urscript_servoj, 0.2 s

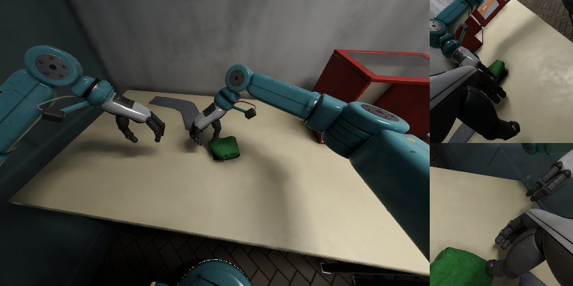R joints 94 13 -79 71 107 -71 -53, 539 27 871, 1 0 -100, -27 96 0, 32, tips 15 23 124, 21 70 125, 4 70 125. L joints 75 51 -43 106 98 -88 -32, 488 205 934, 0 3 -100, -13 99 3, 48, tips 16 -15 124, 21 -78 125, 4 -78 125. Torso joints 195. Base. Head 0 49. Camera 196 0 1244, 66 0 -75, 0 -100 0
servoj([1.6391, 0.2356, -1.3786, 1.2330, 1.8686, -1.2438, -0.9327]) # right
rq_move(171) # right
set_thumb([0.015, 0.023, 0.124]) # right
set_index([0.021, 0.070, 0.125]) # right
set_middle([0.004, 0.070, 0.125]) # right
servoj([1.3005, 0.8871, -0.7468, 1.8587, 1.7157, -1.5360, -0.5652]) # left
rq_move(127) # left
set_thumb([0.016, -0.015, 0.124]) # left
set_index([0.021, -0.078, 0.125]) # left
set_middle([0.004, -0.078, 0.125]) # left
set_torso([0.195])
set_base([0.000, 0.000, 0.0000])
set_head([0.0003, 0.8507])

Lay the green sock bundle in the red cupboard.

servoj([1.6704, 0.2194, -1.3585, 1.2277, 1.8773, -1.2711, -0.9064]) # right
set_thumb([0.015, 0.024, 0.124]) # right
set_middle([0.004, 0.071, 0.125]) # right
servoj([1.3006, 0.8861, -0.7472, 1.8577, 1.7152, -1.5358, -0.5655]) # left
set_thumb([0.015, -0.014, 0.124]) # left
set_middle([0.004, -0.077, 0.126]) # left
set_base([0.000, 0.000, 0.0001])
